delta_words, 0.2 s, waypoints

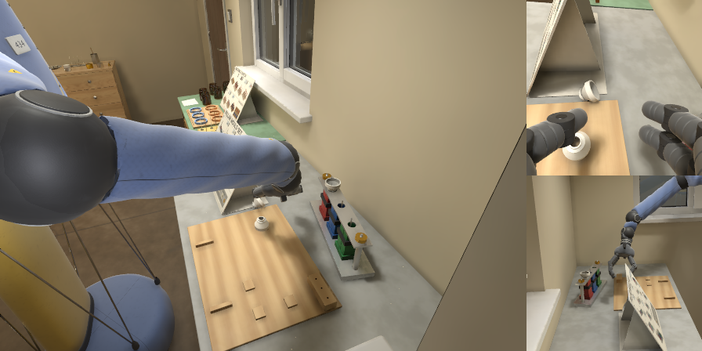R 22 571 785, -7 68 73, 98 -8 17, 60, tips 0 -42 177, 15 40 178, -15 40 178. Base. Camera 1471, -2 54 84, 100 4 0

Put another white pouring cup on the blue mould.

R left 39 down 36 near 8 tipaway 10 cw 1 tipright 2 open 1t500500500i500500500m500500500 B500500500
